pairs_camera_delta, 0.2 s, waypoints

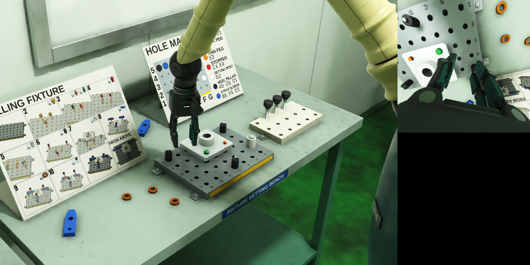R -43 14 1497, -3 85 53, -97 10 -22, 42. Camera 913, 3 -85 -53

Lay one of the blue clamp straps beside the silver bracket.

position x=-41 y=+19 z=-32 rotation rx=-0.5 ry=+0.4 rz=+0.4 grip=+1
